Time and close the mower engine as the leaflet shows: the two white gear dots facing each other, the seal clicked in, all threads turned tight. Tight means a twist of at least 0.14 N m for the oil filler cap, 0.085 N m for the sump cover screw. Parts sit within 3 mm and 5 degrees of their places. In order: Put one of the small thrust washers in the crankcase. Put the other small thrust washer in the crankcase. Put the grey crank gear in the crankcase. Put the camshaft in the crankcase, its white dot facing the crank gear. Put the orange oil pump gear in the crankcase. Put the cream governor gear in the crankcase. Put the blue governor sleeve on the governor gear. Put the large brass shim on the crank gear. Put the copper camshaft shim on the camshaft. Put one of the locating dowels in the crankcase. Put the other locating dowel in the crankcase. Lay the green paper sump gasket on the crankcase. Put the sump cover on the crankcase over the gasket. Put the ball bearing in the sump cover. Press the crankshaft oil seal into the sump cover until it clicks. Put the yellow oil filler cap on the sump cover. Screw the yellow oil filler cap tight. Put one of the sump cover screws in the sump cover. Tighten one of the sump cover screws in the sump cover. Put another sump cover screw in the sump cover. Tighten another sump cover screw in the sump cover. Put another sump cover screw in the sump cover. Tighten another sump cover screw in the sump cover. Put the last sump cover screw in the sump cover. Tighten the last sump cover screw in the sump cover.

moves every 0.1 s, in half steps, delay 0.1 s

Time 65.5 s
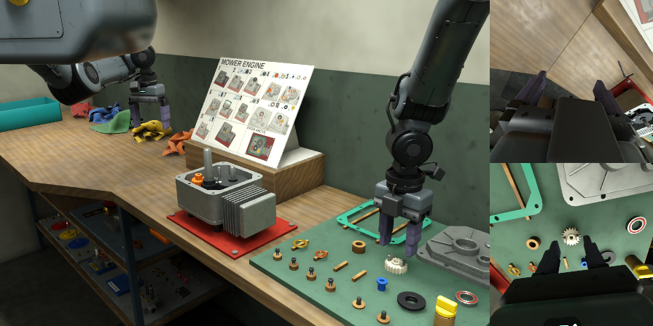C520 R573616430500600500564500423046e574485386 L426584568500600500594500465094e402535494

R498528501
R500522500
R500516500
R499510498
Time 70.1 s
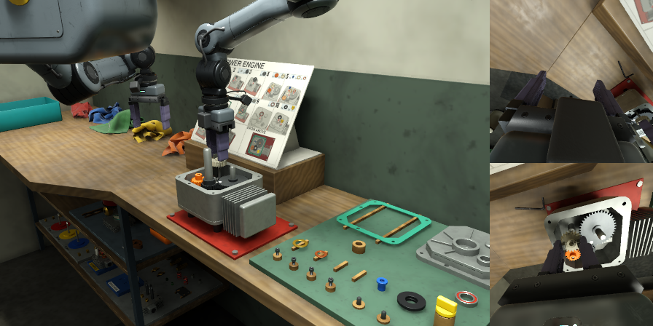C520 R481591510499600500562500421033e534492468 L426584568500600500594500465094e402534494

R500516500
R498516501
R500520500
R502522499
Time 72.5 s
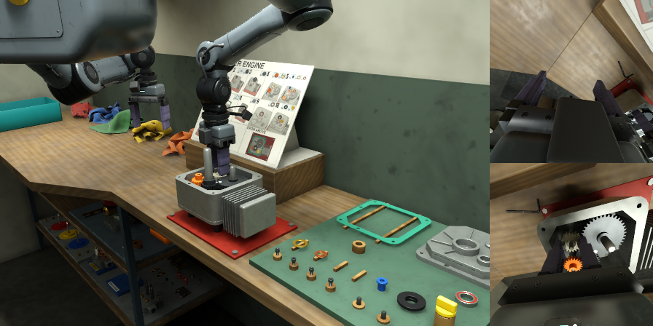C520 R481601510500600500561500421037e531497469 L426584568500600500594500465094e402535494

hold
hold
hold
R498468501
R502438499e519460499
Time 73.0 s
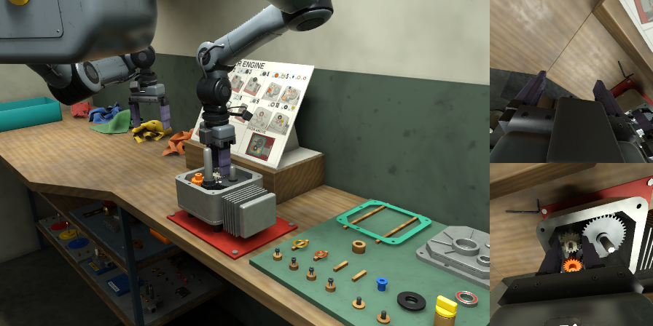C520 R481599510500600500561500421039e532496469 L426584568500600500594500465094e402534494

R514426486499500503500e535450491
R530432466498498501493e551458475
R551462439e568478454
R566498419e577492439
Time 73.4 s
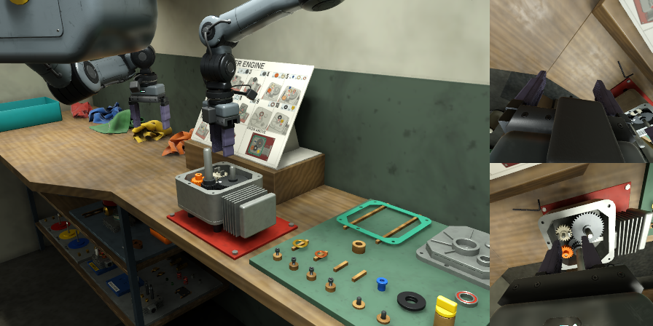C520 R488585503500600500562500421039e542487463 L426584568500600500594500465094e402534494

R576518408
R576524408500498500500
R577526407
R576526405500498500500
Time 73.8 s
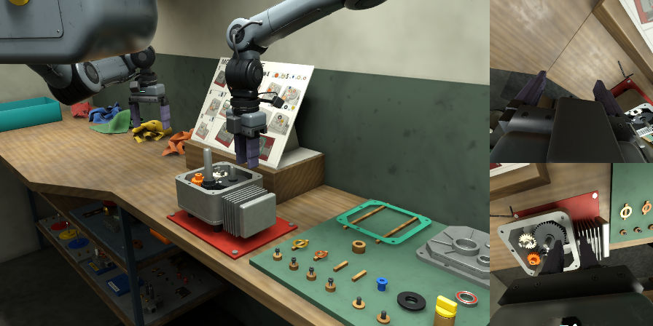C520 R504590482500600500563500422032e559488445 L426584568500600500594500465094e402534494

R576526405
R577526407500498500500e551492393
R577526407
R576526408
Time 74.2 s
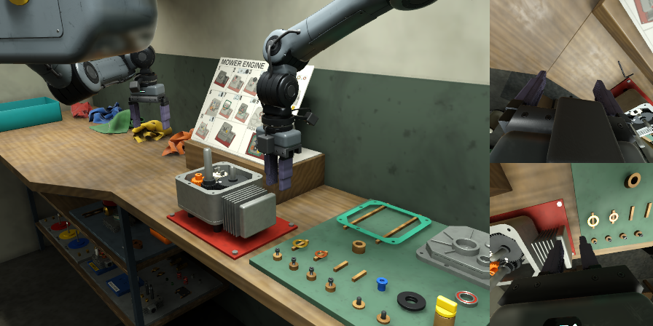C520 R521595462500600500564500423032e571487421 L426584568500600500594500465094e402534494

R577526407498498501500
R577526407
R577526407500498500500
R577526407
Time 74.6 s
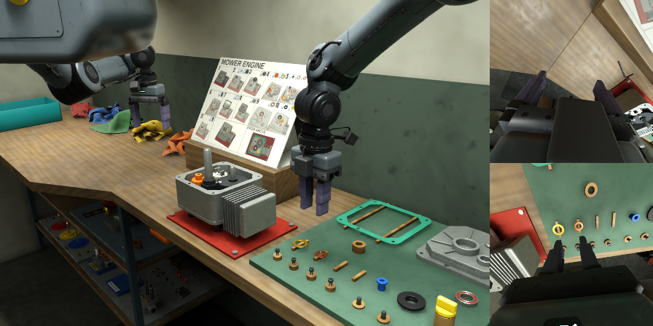C520 R538601441499600500565500424032e574485394 L426584568500600500594500465094e402534494

R576524408
R574526409500498500500
R572530413
R566536422
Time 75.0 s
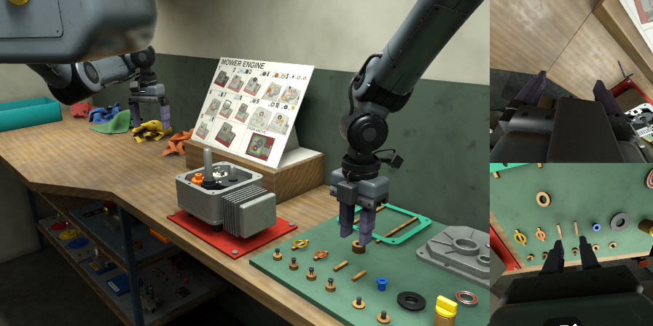C520 R555607421499600500565500424032e571481374 L426584568500600500594500465094e402534494

R545544448
R520548477
R505532497502498499500
hold
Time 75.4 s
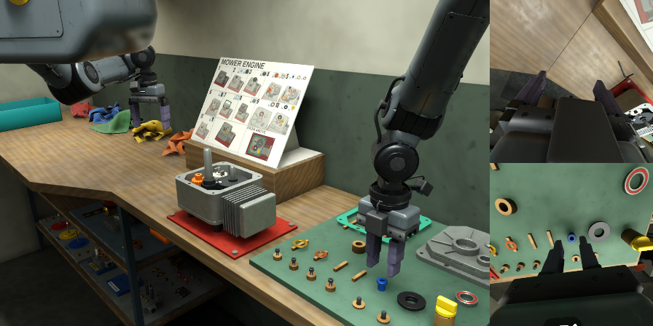C520 R561616414499600500566501425032e572482375 L426584568500600500594500465094e402534494

hold
hold
R500500500
hold
R500502500
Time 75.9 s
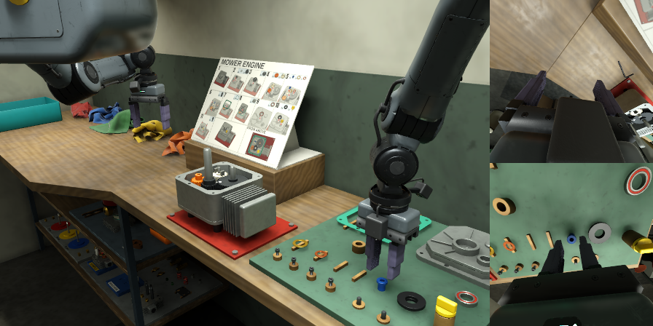C520 R561616414499600500566501425032e571482374 L426584568500600500594500465094e402534494

R500518500
R500534500499502498500
R498530501
R498518501
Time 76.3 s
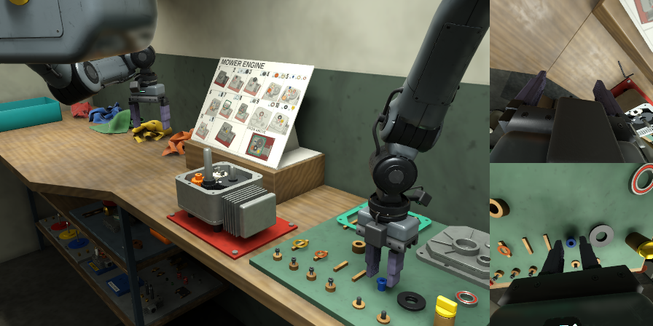C520 R561621414500600500565500424032e572485379 L426584568500600500594500465094e402534494

R502508499
hold
hold
R500500500500500500483
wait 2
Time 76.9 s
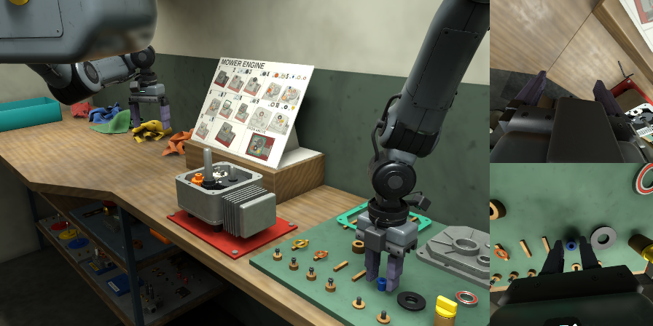C520 R561622414500600500565500424032e572486380 L426584568500600500594500465094e402534494

hold
hold
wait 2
R498500501500500500493
R498500501500500500504
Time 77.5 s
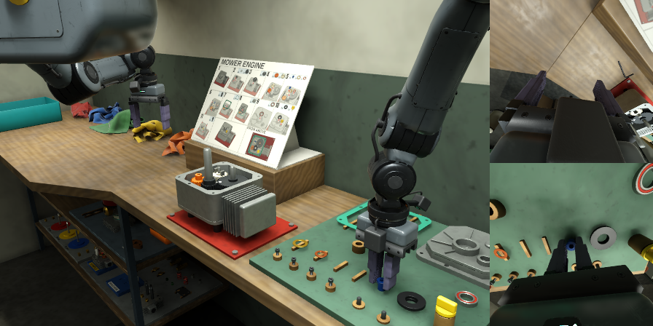C520 R561622414500600500565500424019e572486380 L426584568500600500594500465094e402534494

R500500500
hold
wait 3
R500476500
R498454504
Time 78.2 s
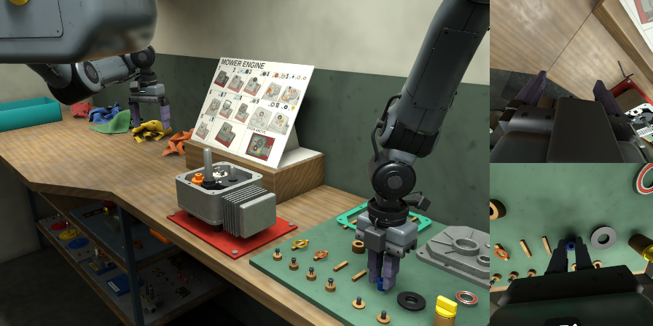C520 R561622414500600500565500424019e572485378 L426584568500600500594500465094e402534494

R485450520
R464456543
R445460566
R434464578
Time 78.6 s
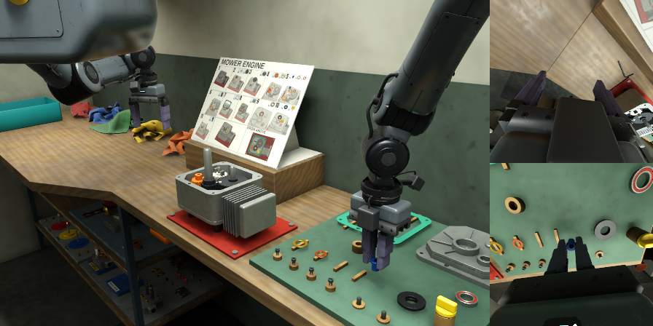C520 R556611420500600500565500424019e572483377 L426584568500600500594500465094e402534494

R430468586
R426468588
R426468588
R428468587
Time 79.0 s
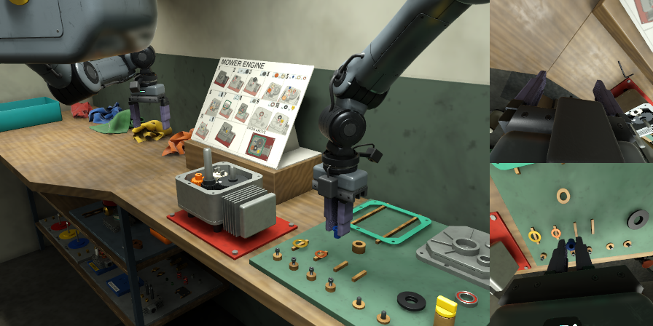C520 R540604439500600500565500424019e574488394 L426584568500600500594500465094e402534494

R428468587
R428468587
R428468587
R428466587e471504611
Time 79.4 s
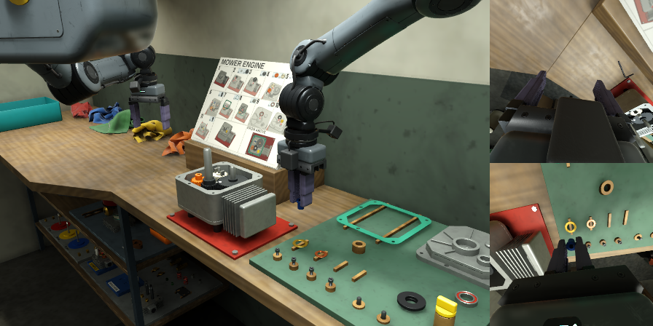C520 R524597458500600500565500424019e571492418 L426584568500600500594500465094e402534494

R427468585e464500608
R428468587e458498603
R428468587e450496598
R427468585e443476601
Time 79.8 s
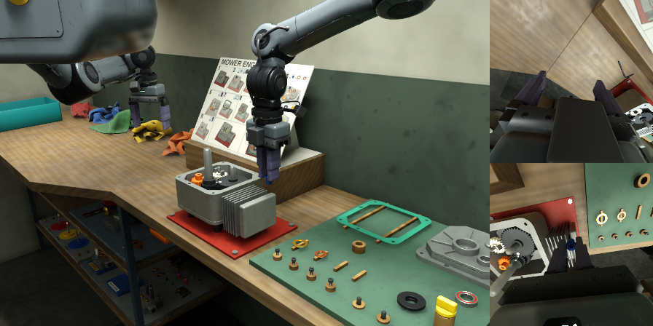C520 R508589477500600500565500424019e561491441 L426584568500600500594500465094e402534494

R428466587501498502500e436468596
R428466587e433466586
R429472584e425464582
R432480582500500500500e424476570
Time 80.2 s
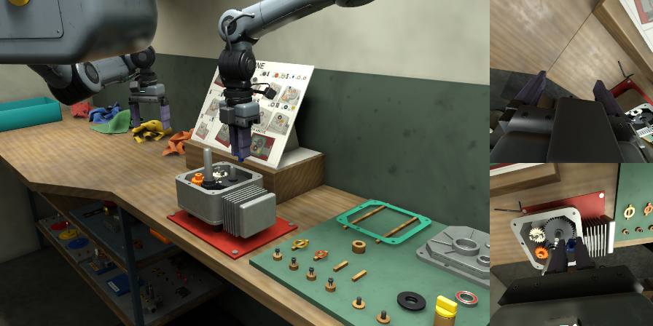C520 R492582496500600500566500425019e546484461 L426584568500600500594500465094e402534494

R445510566e432502553
R461542546e446526534
R480556523
R494552509
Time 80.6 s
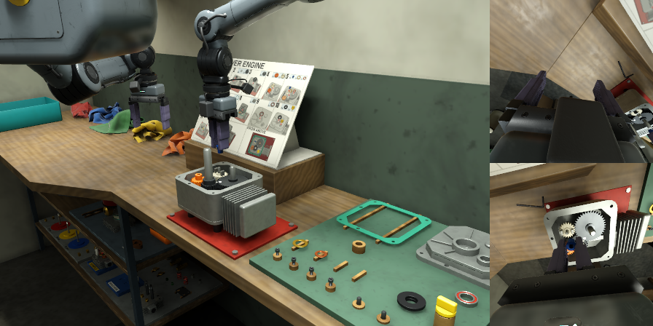C520 R481586509500600499566500425019e534487469 L426584568500600500594500465094e402534494

R501532502
hold
hold
hold
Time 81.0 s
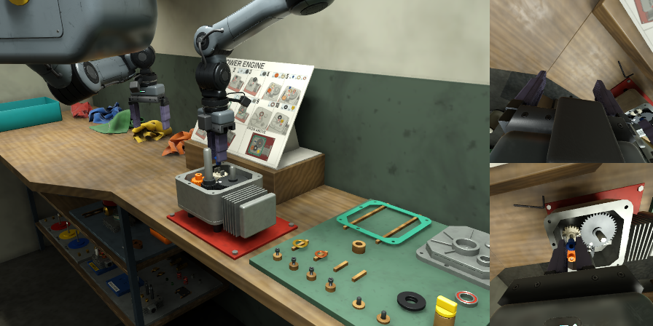C520 R481592510500600500566500425019e533490469 L426584568500600500594500465094e402534494

hold
R500508500
R500516500500502500500
R500518500
R500516500
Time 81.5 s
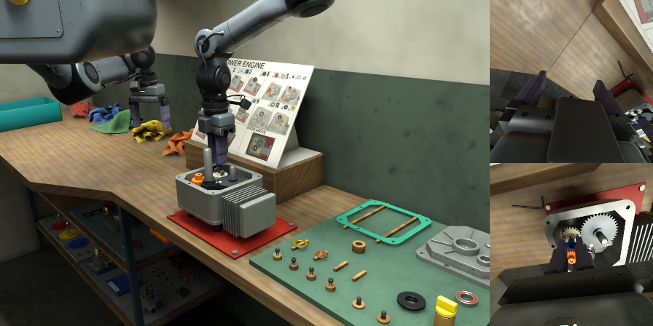C520 R481595510500600500565500424019e532491469 L426584568500600500594500465094e402534494

R500518500
R500518500
R500512500
hold
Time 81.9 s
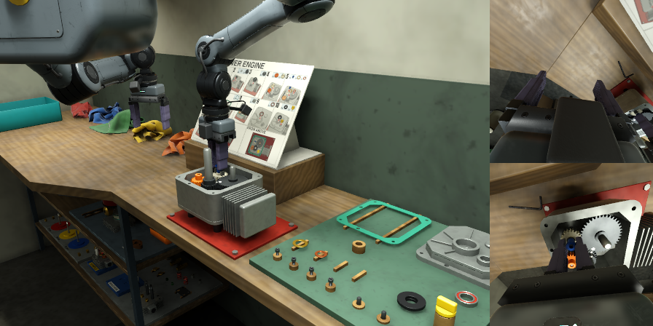C520 R481598510500600500565500424019e532493469 L426584568500600500594500465094e402534494

hold
R500500500500500500510
R500500500500500500507
hold
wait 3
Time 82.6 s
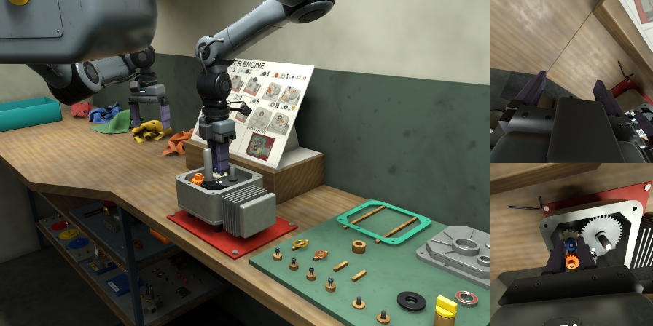C520 R481598510500600500565500424026e532493469 L426584568500600500594500465094e402534494

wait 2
R501470497
R506440491
R527436472
R546450447499500498520
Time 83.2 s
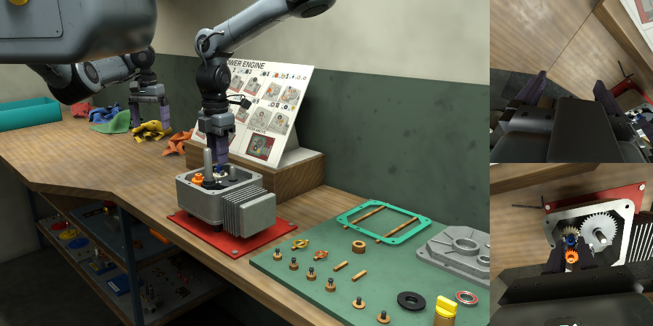C520 R483590508500600500565500424026e537488467 L426584568500600500594500465094e402534494

R562476424e576478444
R572504410e580488432
R576516405
R578516404498502501500
